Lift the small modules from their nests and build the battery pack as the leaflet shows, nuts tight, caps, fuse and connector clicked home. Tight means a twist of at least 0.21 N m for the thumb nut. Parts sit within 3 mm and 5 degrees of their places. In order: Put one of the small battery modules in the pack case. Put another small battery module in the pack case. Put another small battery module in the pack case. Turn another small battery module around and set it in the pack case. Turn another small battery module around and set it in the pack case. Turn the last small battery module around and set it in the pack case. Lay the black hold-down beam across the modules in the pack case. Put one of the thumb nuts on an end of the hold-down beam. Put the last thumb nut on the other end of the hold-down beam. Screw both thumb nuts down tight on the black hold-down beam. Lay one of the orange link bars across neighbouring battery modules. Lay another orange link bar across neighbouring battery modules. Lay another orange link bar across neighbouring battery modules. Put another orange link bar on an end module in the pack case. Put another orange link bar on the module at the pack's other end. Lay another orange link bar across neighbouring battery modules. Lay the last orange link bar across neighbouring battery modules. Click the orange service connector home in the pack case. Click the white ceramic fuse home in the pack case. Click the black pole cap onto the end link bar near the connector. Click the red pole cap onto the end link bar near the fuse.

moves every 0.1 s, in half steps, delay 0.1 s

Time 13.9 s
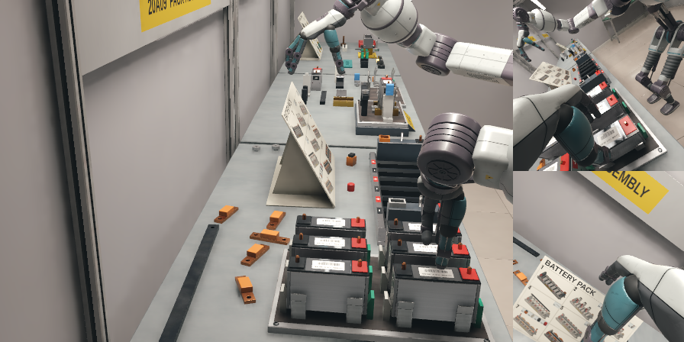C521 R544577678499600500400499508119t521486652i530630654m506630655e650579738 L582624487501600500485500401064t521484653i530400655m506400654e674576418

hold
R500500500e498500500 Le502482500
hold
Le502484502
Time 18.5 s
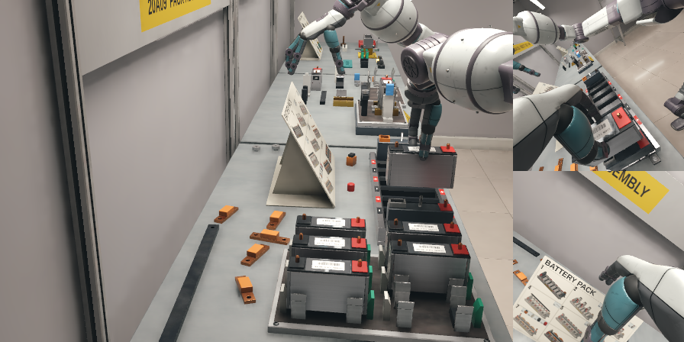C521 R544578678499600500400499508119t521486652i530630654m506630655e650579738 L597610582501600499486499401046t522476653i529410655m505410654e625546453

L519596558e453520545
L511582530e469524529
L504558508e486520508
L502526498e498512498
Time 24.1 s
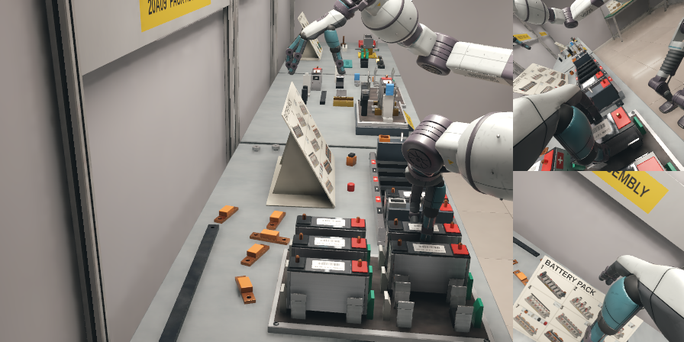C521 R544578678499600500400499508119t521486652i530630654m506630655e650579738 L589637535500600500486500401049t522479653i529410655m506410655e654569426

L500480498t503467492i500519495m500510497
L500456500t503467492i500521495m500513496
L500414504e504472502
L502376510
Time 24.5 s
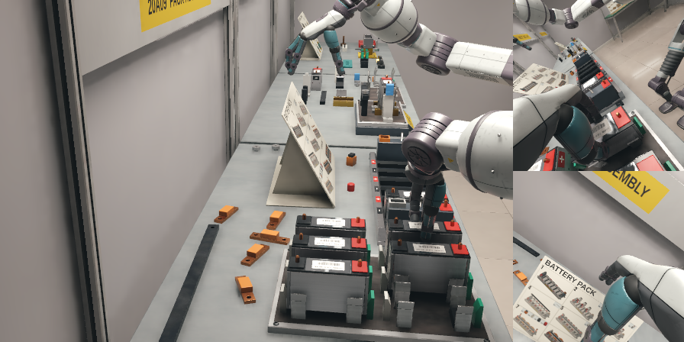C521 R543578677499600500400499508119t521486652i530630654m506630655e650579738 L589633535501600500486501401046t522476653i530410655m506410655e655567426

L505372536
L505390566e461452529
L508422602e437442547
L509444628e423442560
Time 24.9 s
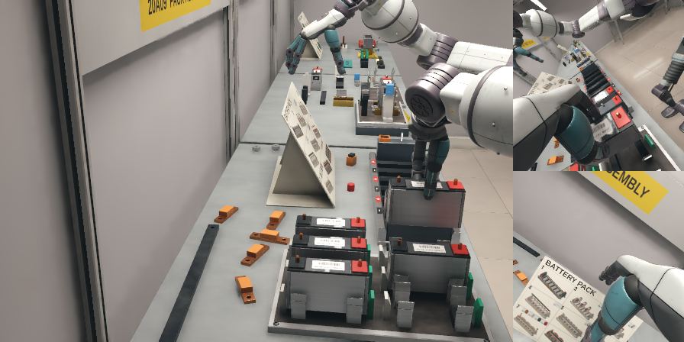C521 R544578677499600500400499508119t521486652i530630654m506630655e650579738 L589610544500600500486500401046t522477653i530411655m506410655e647557432

L515470640e416450570
L519486642e416452578
L523500640e416456588
L523508640e420456594
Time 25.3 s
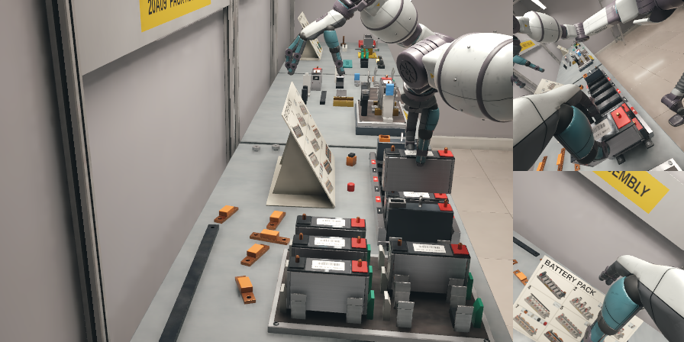C521 R544578678499600500400499508119t521486652i530630654m506630655e650579738 L592606573501600499486499401046t522477653i530411655m506410655e629547449

L525520637e422462602
L527528635e426468606
L529538633e430472612
L531546627e437476617
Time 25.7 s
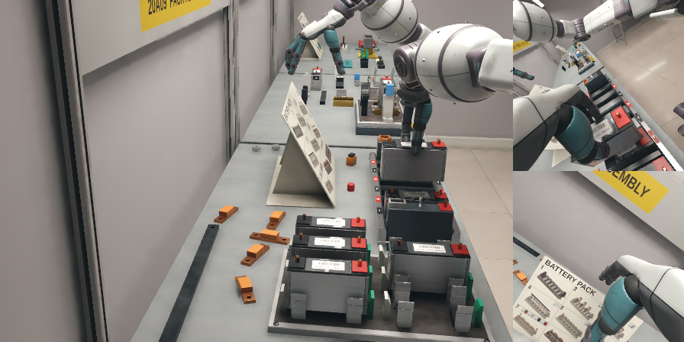C521 R544578678499600500400499508119t521486652i530630654m506630655e650579738 L597612602501600499486499401046t522477653i530411655m506410655e613539472

L533558617e445482617
L534564605e452490611
L526560573e466500583
L515546542e479504552
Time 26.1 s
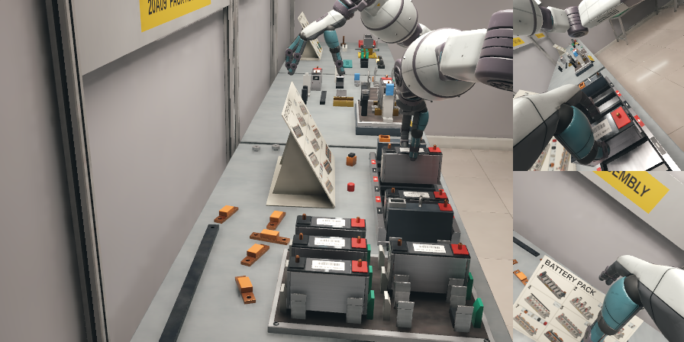C521 R544578678499600500400499508119t521486652i530630654m506630655e650579738 L604626626501600499486499401046t522477653i530411655m506410655e602537495

L506524514e492500522
L502502502e498502506
Le502500496
hold
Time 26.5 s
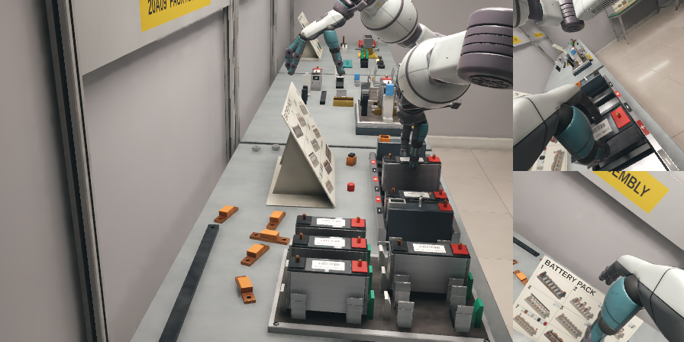C521 R544578678499600500400499508119t521486652i530630654m506630655e650579738 L605632629500600499487499401046t522477653i530411655m506410655e601538498

hold
L500500498502500500500
L502508494e500508494
L502518492e498508500
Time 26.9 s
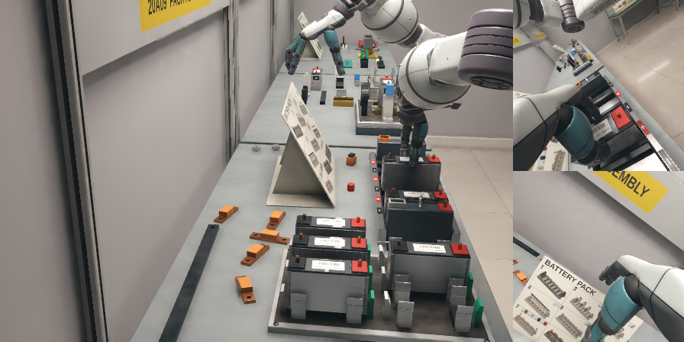C521 R544578678499600500400499508119t521486652i530630654m506630655e650579738 L604633629500600500486500401046t522477653i530411655m506410655e601539497

L502522496e496508506
L502522500e494510508
L502522502e494510508
L500514502e496506508
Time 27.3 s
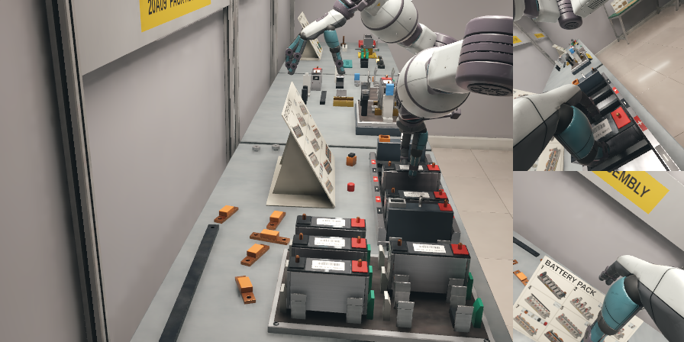C521 R544578678499600500400499508119t521486652i530630654m506630655e650579738 L605639628500600500486500401046t522477653i530411655m506410655e599541498

L502508500e498504506
L502498500e500500502
L502494500e502496502
Le502496500
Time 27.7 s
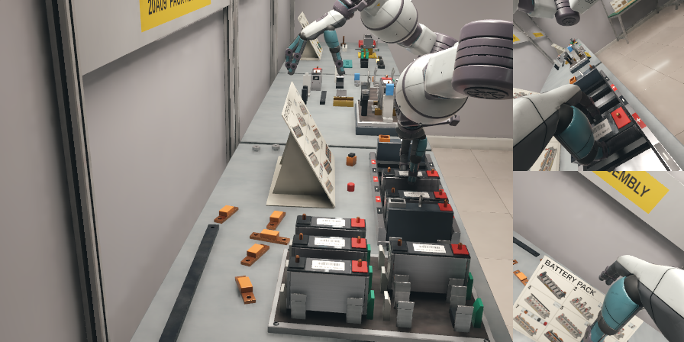C521 R544578678499600500400499508119t521486652i530630654m506630655e650579738 L605642628500600500486500401046t522477653i530411655m506410655e599542499

Le502496500
L500492500502500500500
hold
L502500500t501475494i499516496m501509497
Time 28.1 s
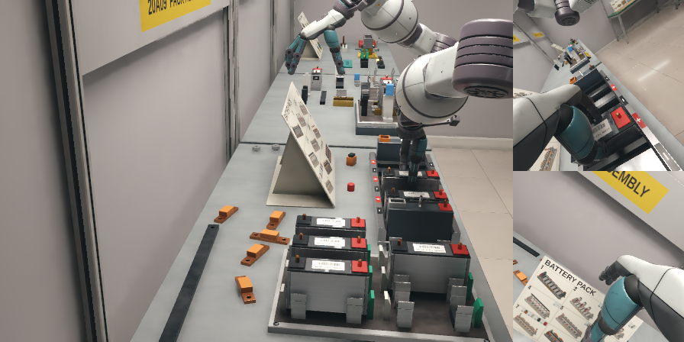C521 R544578678499600500400499508119t521486652i530630654m506630655e650579738 L605642628500600501486501401046t522477653i530411655m506410655e599542499

L502498500t500491499i500505499m500503499
Lt500501500i500499500m500499500
L500496500e502494502
L500494498i500499500m500499500
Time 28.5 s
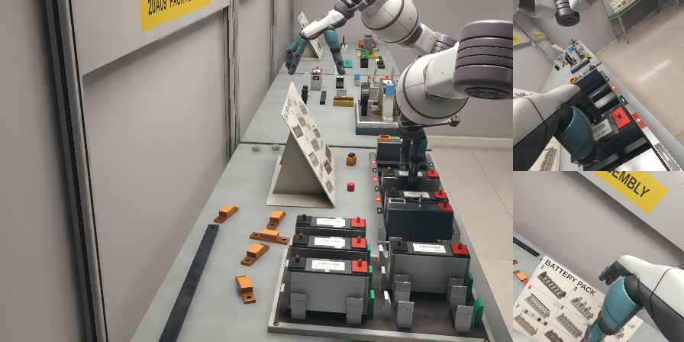C521 R544578678499600500400499508119t521486652i530630654m506630655e650579738 L605642628500600501486501401050t521479654i530409655m506409655e599542499

L500492498t501500500i500499500m500499500
L502490498t500502500i500497500m500497500
L500474500t500505500i500493500m500493500
L498456496t500501500i500497500m500498500
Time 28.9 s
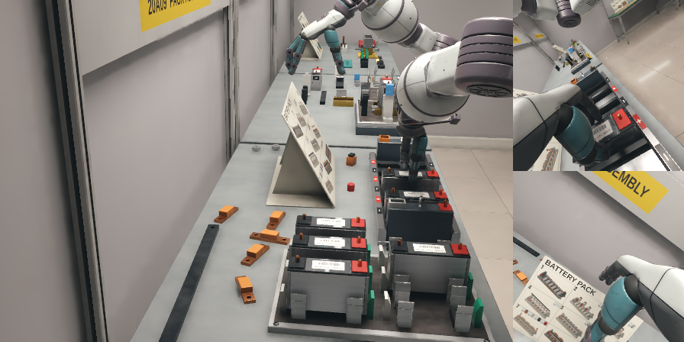C521 R544578678499600500400499508119t521486652i530630654m506630655e650579738 L605640628500600501486501401054t522480654i530407655m506406655e600541498

L484444478t500502500i500497500m500497500e517490464
L467442453t500503500i500496500m500496500
L444446427t500503500
L428456406498500500500t500501500i500498500e532532407
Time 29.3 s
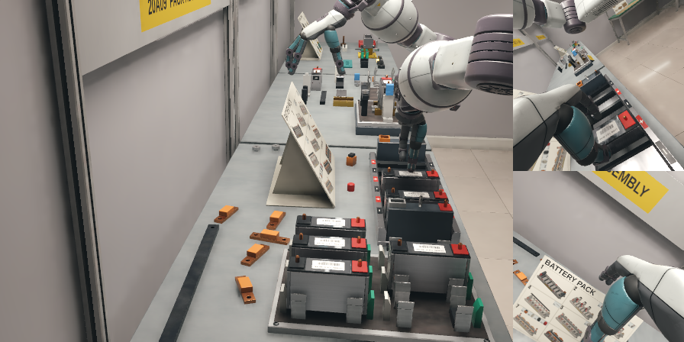C521 R544578678499600500400499508119t521486652i530630654m506630655e650579738 L600628622500600501486501401063t522484654i530401655m506401655e604542485

L420468396e536532409
L420474394e538532415
L420480394e536536425
L418482394e537530433
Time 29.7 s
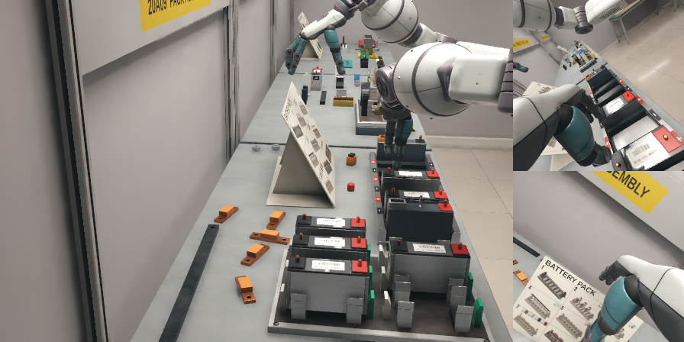C521 R544578678499600500400499508119t521486652i530630654m506630655e650579738 L584621600500600501486501401064t522484654i530400655m506399655e612549467

L418488394e533526445
L416490394e529526453
L416494392e525524461
L418496392e523518467
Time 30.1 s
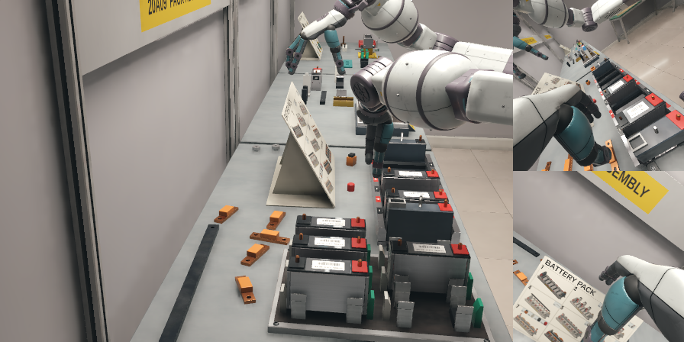C521 R544578678499600500400499508119t521486652i530630654m506630655e650579738 L567618578500600502486502401064t522484654i530400655m506399655e619555456

L418500392e517516476
L418506392496498500500e512520482
L420514396e506522488
L426524404e500524494
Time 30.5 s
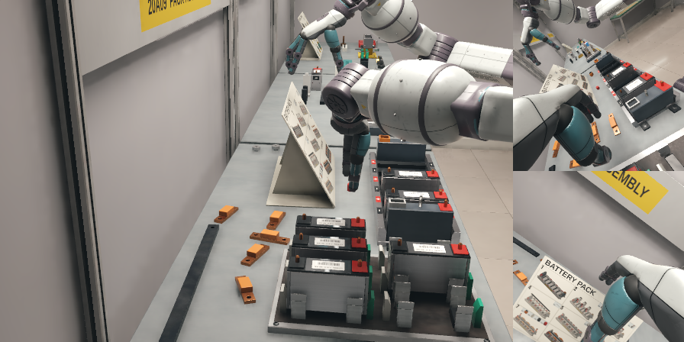C521 R544578678499600500400499508119t521486652i530630654m506630655e650579738 L550618555500600501486501401064t522484654i530400655m506399655e622560451

L442530427e498516498
L465534455
L484522482
L496510496
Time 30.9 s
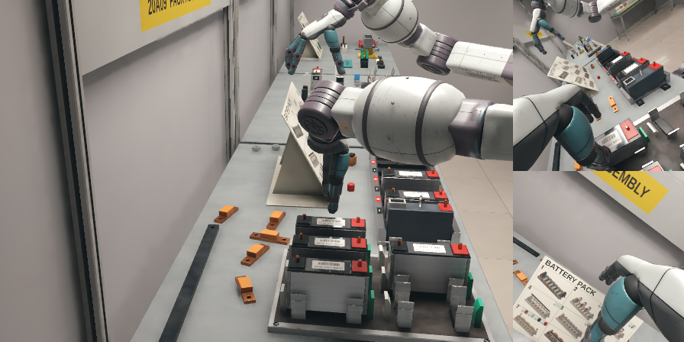C521 R544578677499600500400499508119t521486652i530630654m506630655e650579738 L540624541500600501487501401064t522484654i530400655m506399655e622563451

hold
L500500500
L500502500
L500516500
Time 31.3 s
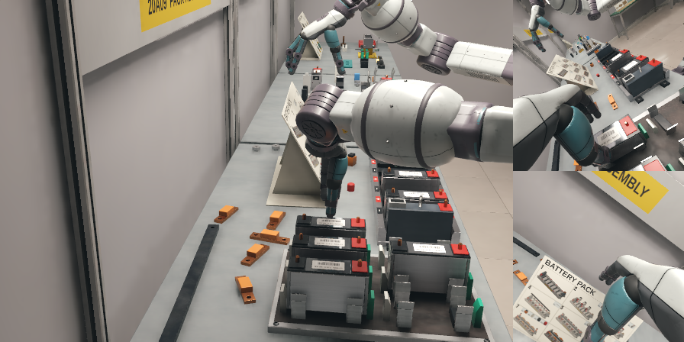C521 R544578678499600500400499508119t521486652i530630654m506630655e650579738 L540624541500600500487500401064t522484654i530400655m506399655e622563451

L502532502500502500500
L502542502
L500542502e496514500
L500540502e496510502
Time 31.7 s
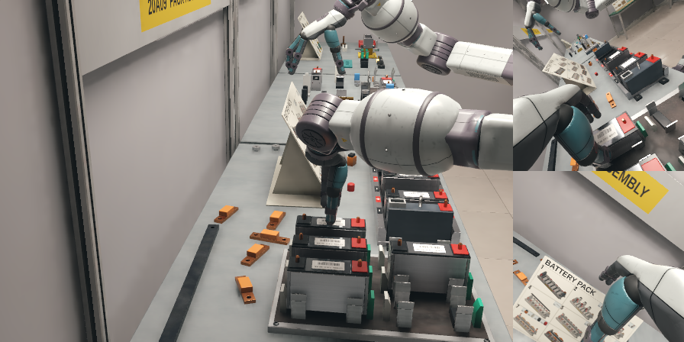C521 R544578678499600500400499508119t521486652i530630654m506630655e650579738 L540631541500600500486500401064t522484654i530400655m506399655e621566451

L500534502t500498500i500502500m500502500e494510504
L502522500t500494500i500505500m500506500
Li500505500
L500502500i500505500m500506500
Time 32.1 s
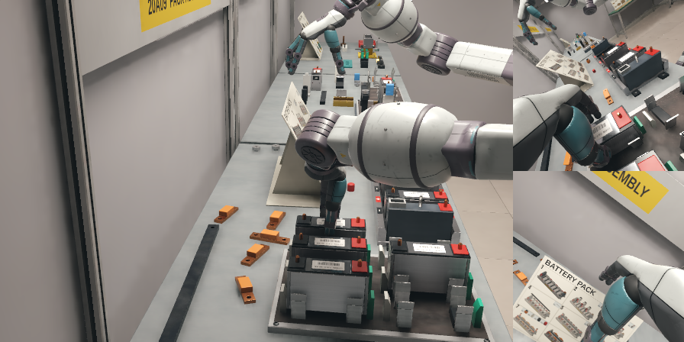C521 R544578678499600500400499508119t521486652i530630654m506630655e650579738 L540637542500600500486500401057t522481654i530403655m506403655e621568451

Lt499496500i500506500m500506500
Lt499496500i500506500m500506500
L500500500t500501500i500506500m500501500
Lt500494499i500504499m500502499
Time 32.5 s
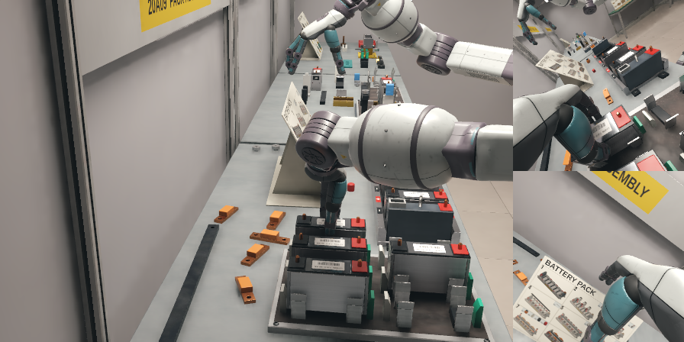C521 R544578678499600500400499508119t521486652i530630654m506630655e650579738 L540637542500600500486500401050t522479654i530409655m506409655e621568451

Lt501481496i500511497m500506497
L500496498t502469493i500518496m500510497
L500478498t503468492i500520495m500511497
L500456500t503468492i499522495m501513497
L502428504e502472502
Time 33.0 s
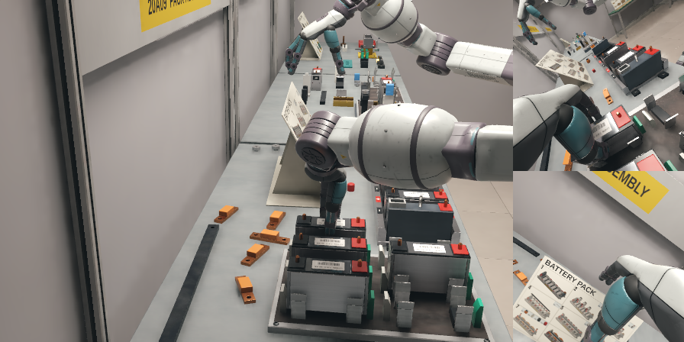C521 R543578678499600500400499508119t521486652i530630654m506630655e650579738 L540636541500600500486500401046t522476653i530410655m506409655e621567451

L508404512e502464504
L523406541e500460508
L542426573e492464516
L554442603e485460526
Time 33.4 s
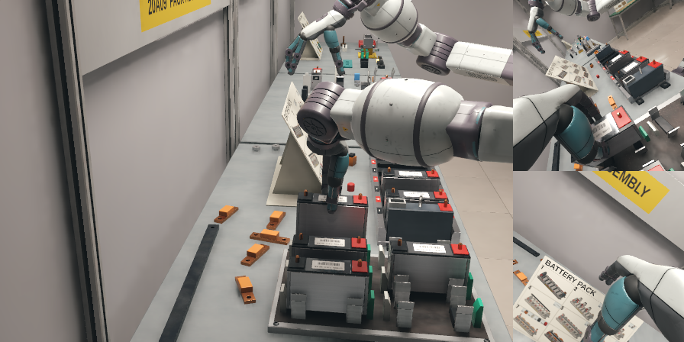C521 R544578677499600500400499508119t521486652i530630654m506630655e650579738 L543620547500600500486500401046t522477654i529411655m506411655e621560452

L563454615e483460530
L567462623e479462536
L569468620e475470541
L571474620e473468547
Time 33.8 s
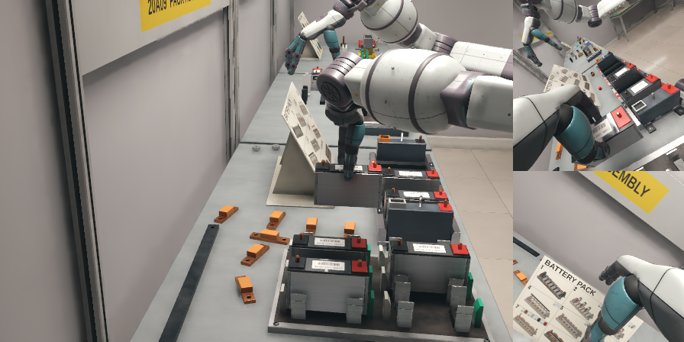C521 R544578678499600500400499508119t521486652i530630654m506630655e650579738 L555613571500600499486499401046t522477654i529411655m506410655e616553460

L571478622e469464557
L571484622e467466563
L569486622e468464569
L571490622e468462577
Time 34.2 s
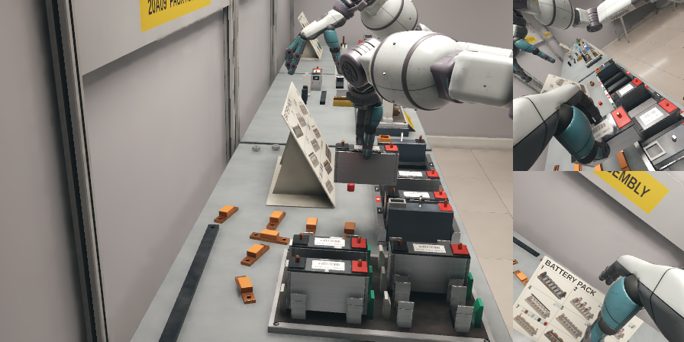C521 R544578678499600500400499508119t521486652i530630654m506630655e650579738 L570610597500600499486499401046t522477654i529411655m506411655e610545473

L571492622502498500500e470460583
L571498622e470462591
L571502620e474458599
L571506620e476462605
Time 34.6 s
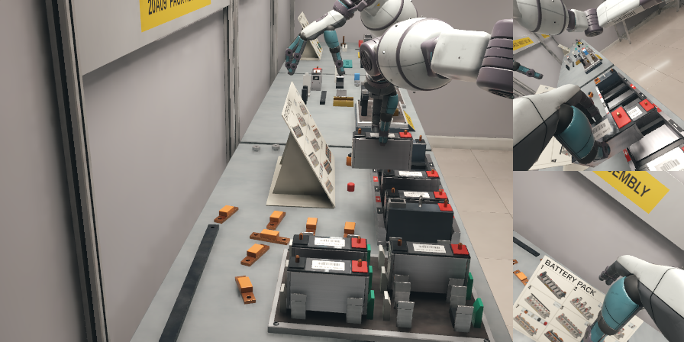C521 R544578678499600500400499508119t521486652i530630654m506630655e650579738 L584611623500600499487499401046t522477654i529411655m506411655e603536493

L571512620e481464612
L571520618e485468618
L569530616e489474622
L562546607e493482622
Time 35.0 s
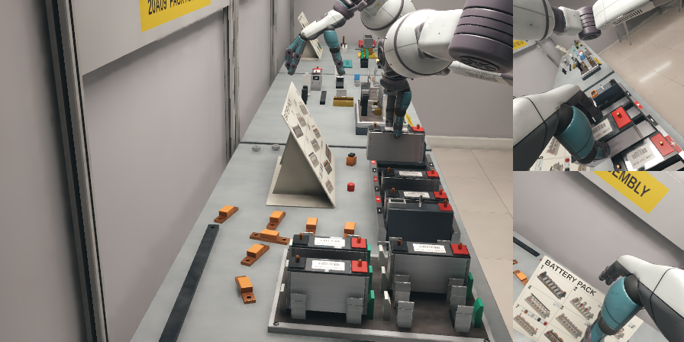C521 R544578678499600500400499508119t521486652i530630654m506630655e650579738 L599616648500600499487499401046t522477654i529411655m506411655e600530518

L554556595e497490616
L535558563t501467491m500511496e498500586
L519548532e499504552
L504526506e498506520
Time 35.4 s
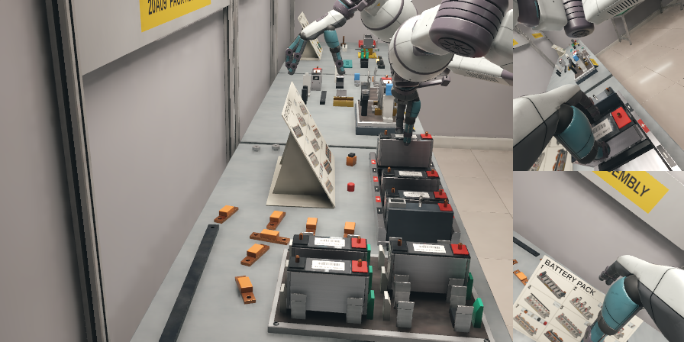C521 R544578678499600500400499508119t521486652i530630654m506630655e650579738 L609629665500600499487499401046t522477653i529411655m506410655e599529537

Le500502504
Le502496498
L500490500
hold
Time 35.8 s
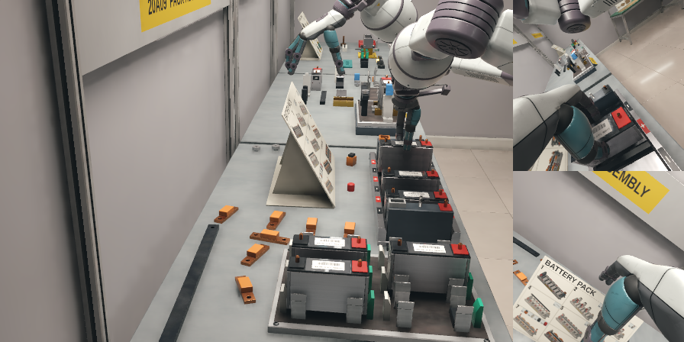C521 R544578677499600500400499508119t521486652i530630654m506630655e650579738 L609632665500600500487500401046t521477653i529411655m506410655e599530537

hold
hold
L502498496502500498500
L506508496502502498500
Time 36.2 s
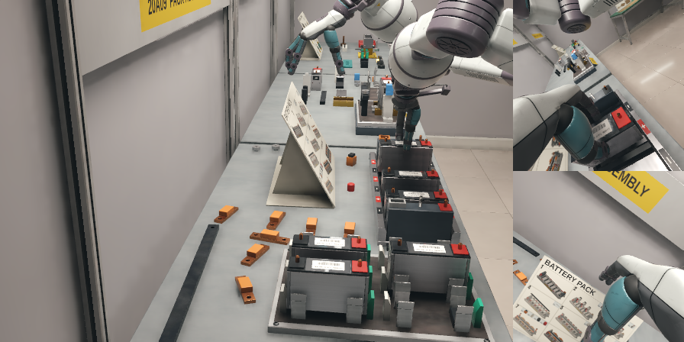C521 R544578678499600500400499508119t521486652i530630654m506630655e650579738 L609632666500600500487500401046t521477653i529411655m506410655e599530537

L504518496
L502522498e496510508
L502522500e498506510
L502520500e498506510
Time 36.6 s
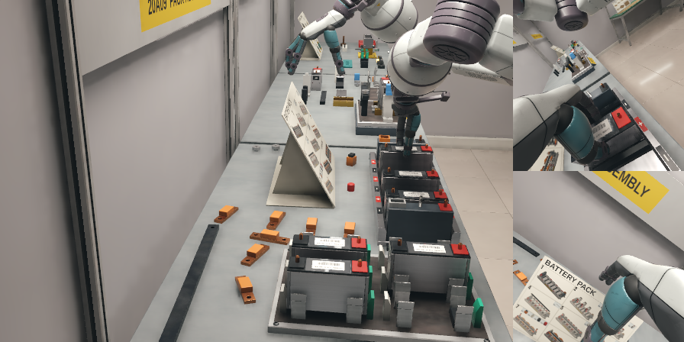C521 R544578678499600500400499508119t521486652i530630654m506630655e650579738 L609637665501600501486501401046t521476653i529411655m506410655e597533538

L502514498e498506508
L502508500e498506506
L502500500e500502504
Le502498502
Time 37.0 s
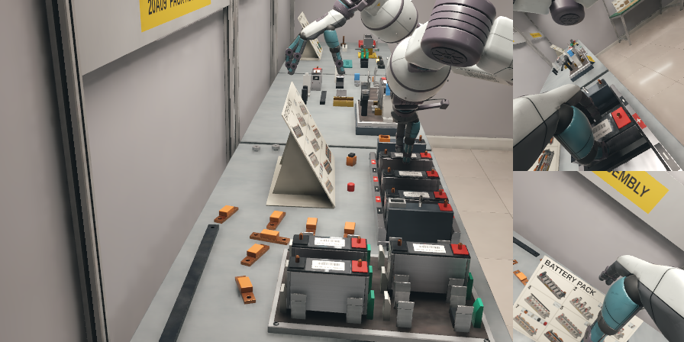C521 R544578678499600500400499508119t521486652i530630654m506630655e650579738 L609642665501600501486501401046t521477653i529411655m506410655e597535539

Le502496502
hold
L500500500t502475494i501516496m500509497
Lt500491499i500505499m500503499e500500500
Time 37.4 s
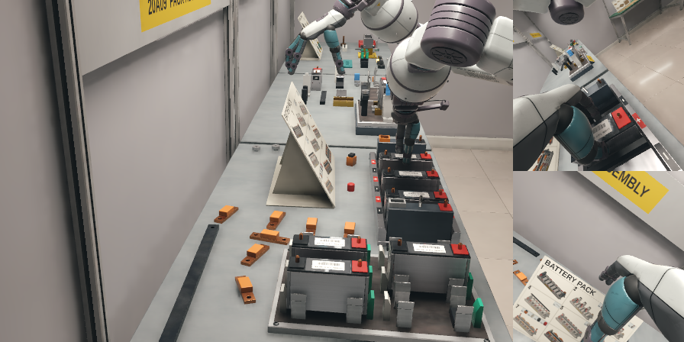C521 R544578678499600500400499508119t521486652i530630654m506630655e650579738 L609642665500600501486501401046t521477653i529411655m506410655e597535539

L502496498t499500500i500499500m500499500
Lt500501500
L500496498i500499500m500499500
L500494498t501500500m500499500
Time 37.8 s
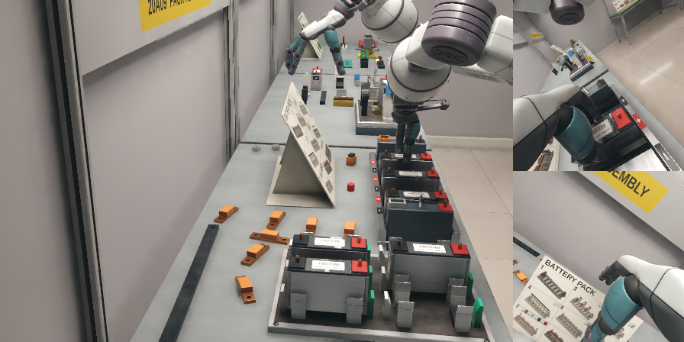C521 R544578678499600500400499508119t521486652i530630654m506630655e650579738 L610641665500600501486501401050t521479654i529409655m506409655e597534539

L500488498t500502500i500497500m500497500
L500474500t500505500i500493500m500493500e504490490
L500462496500498500500t500501500i500497500m500497500e506486484
L497464476500486498500t500502500i500497500m500497500e513468468
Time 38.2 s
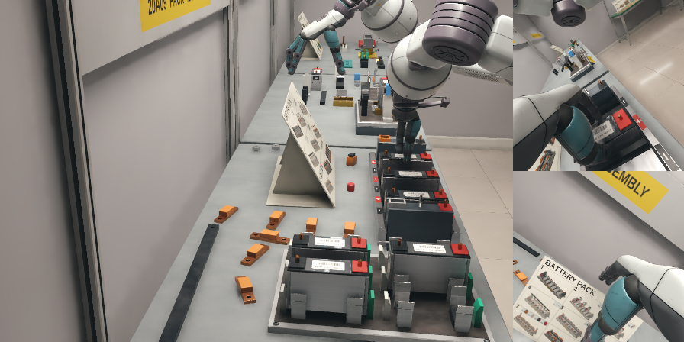C521 R544578678499600500400499508119t521486652i530630654m506630655e650579738 L609637665500600501486501401058t521482654i529403655m506403655e598532537

L493474450500472498500t500503500i500496500m500497500e523450455
L489482434500462500500t500503500i500497500e537426457
L490486428500458500500e543422459
L490488426500458500500e529458443
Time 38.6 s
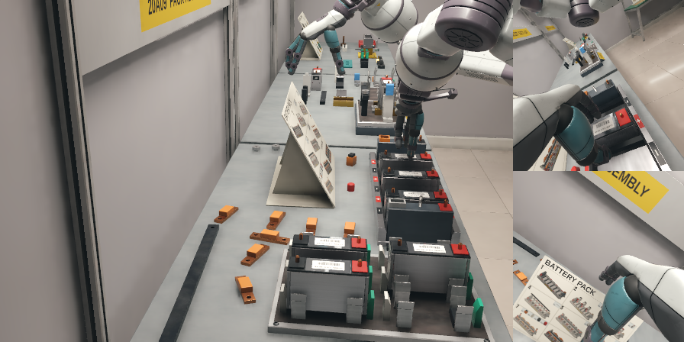C521 R544578678499600500400499508119t521486652i530630654m506630655e650579738 L608632654501600501508501400064t521484654i529400655m506400655e604519528

L488490414498450500500e498524400
L480488394498436500500e485564366
L473488375500426500500e501552368
L475488367500422500500e523518389
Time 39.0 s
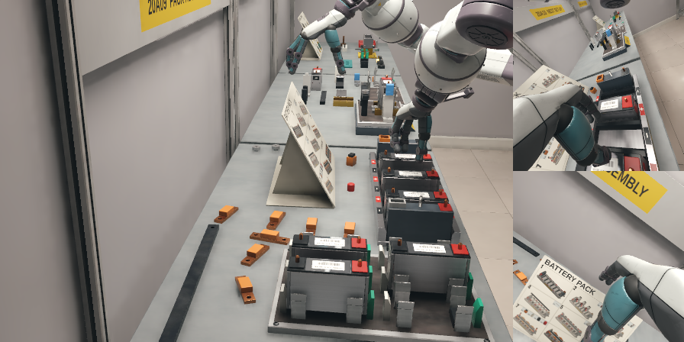C521 R544578678499600500400499508119t521486652i530630654m506630655e650579738 L605630635501600501546501411064t521484654i529400655m506400655e604527503

L481488368498420500500e530504405
L481488368496420500500e526522409
L479490366496420500500
L475494363496420498500
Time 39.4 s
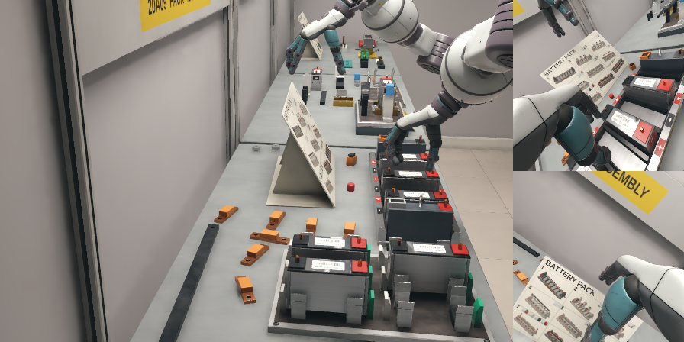C521 R544578678499600500400499508119t521486652i530630654m506630655e650579738 L600627606500600503587501451064t521484654i529400655m506400655e611531482

L475494365494420498500e524526433
L477494364494420498500e527524439
L479496364494420498500e531512445
L479494364494418498500e535502449
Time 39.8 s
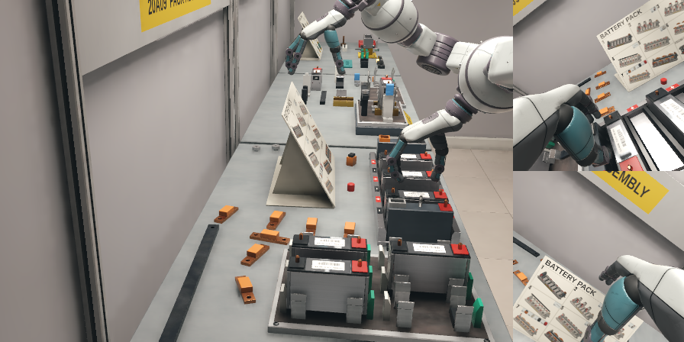C521 R544578677499600500400499508119t521486652i530630654m506630655e650579738 L595626578500600503600500507064t521484654i529400655m506400655e618536466

L479496364494418498500e535504453
L479496364494420498500e539504451
L477496364494420496500e539512449
L477496364496420496500e541518451
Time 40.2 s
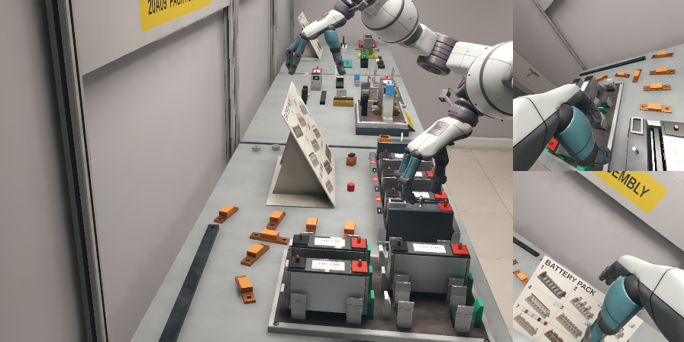C521 R544578678499600500400499508119t521486652i530630654m506630655e650579738 L591624549499600502579499561064t521484654i529400655m506400655e627538454

L479498364496420496500e543520451
L479500368496422496500e541522455
L481502382496430496500e535522461
L486504412496448498500
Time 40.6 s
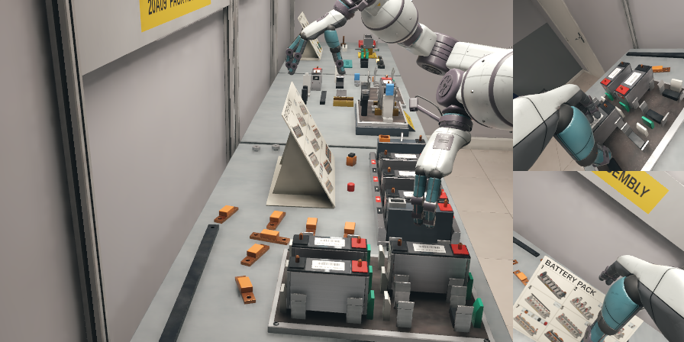C521 R544578678499600500400499508119t521486652i530630654m506630655e650579738 L587624521500600502534498594064t521485654i529400655m506400655e637544443

L493506446496468498500
L498504478496484498500
hold
L500500502498500498500
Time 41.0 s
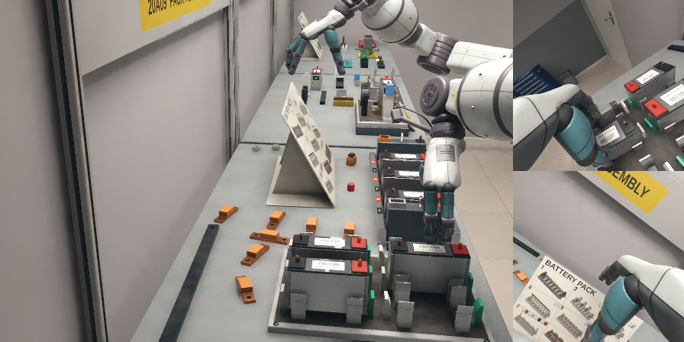C521 R544578678499600500400499508119t521486652i530630654m506630655e650579738 L585625511500600501513499599064t521485654i529400655m506400655e639546441

L500500500
hold
L500508498
L500522498
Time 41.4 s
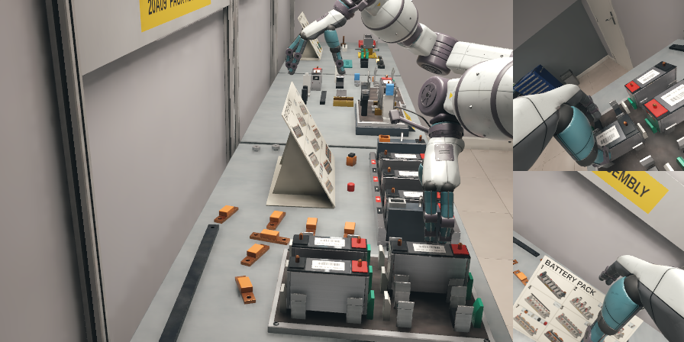C521 R544578678499600500400499508119t521486652i530630654m506630655e650579738 L585625511501600500513499599064t521485654i529400655m506400655e639546441

L500534498
L500540498e492508504
L502542498
L502538500
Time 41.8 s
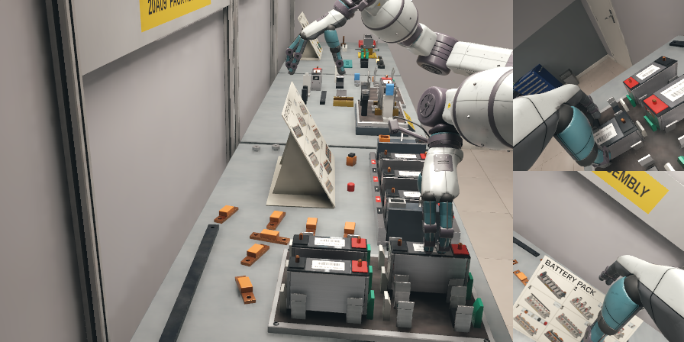C521 R544578678499600500400499508119t521486652i530630654m506630655e650579738 L585632511501600500513500599064t521485654i529400655m506400655e637548441

L502530500t500496500i500503500m500504500
L500516500t500494500i500505500m500506500
L498506500i500505500
Lt500495500i501506500m500506500
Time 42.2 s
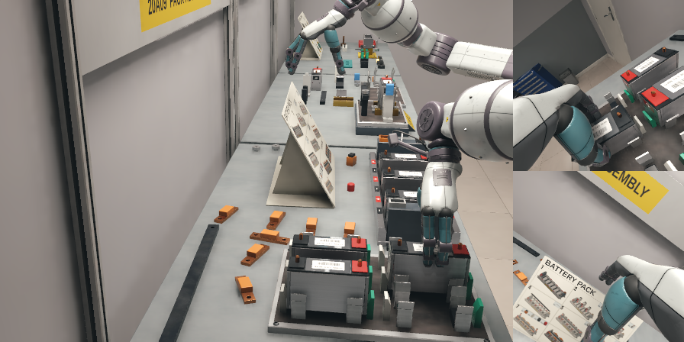C521 R544578678499600500400499508119t521486652i530630654m506630655e650579738 L586637511501600500513500599056t521480654i529404655m506405655e636550441

Lt500496500i501506500m500506500
Lt500496500i500506500m500506500
Lt500496499i500504499m500502499
Lt501484497i499511498m500505498
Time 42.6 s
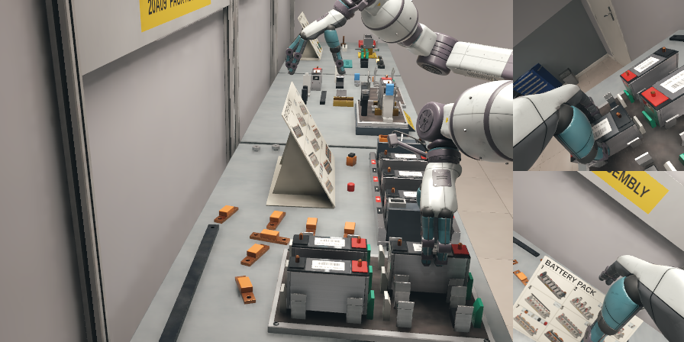C521 R544578678499600500400499508119t521486652i530630654m506630655e650579738 L585637511501600500513500599049t521478653i530409655m506409655e636550441

Lt502472494i500517496m500509497
L502490502t503468492i500520495m500511497
L502472500t503467491i500522494m500513496
L500446500
L500416504498504502500e518466498
